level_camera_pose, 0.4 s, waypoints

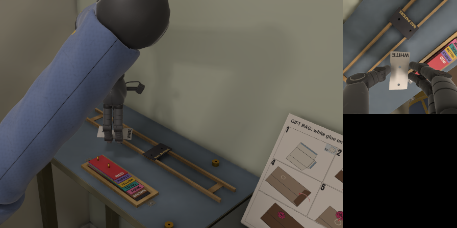R -136 698 1142, 1 100 1, 0 1 -100, 44, tips 0 -34 177, 15 33 178, -15 32 178. Base. Camera 775, 2 48 87, 100 -4 0
R466674536501600501500501400044t500500500i500500500m500500500 B500500500

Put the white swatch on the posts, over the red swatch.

R464675521501600500456500410042t500501500m500499500
